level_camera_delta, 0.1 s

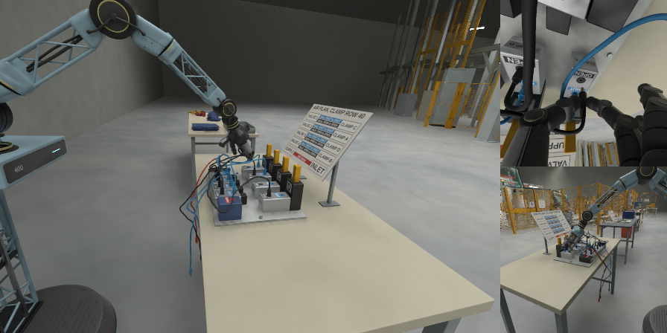R 7 320 1105, 40 85 34, -51 -10 86, 6, tips 0 -16 175, 30 99 175, 0 13 178, -30 106 172. Base. Camera 1309, 2 32 95, 100 -5 0

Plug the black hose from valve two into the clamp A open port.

R500500500500500500494t500530484i500500500m500453468r500503498 B500500500
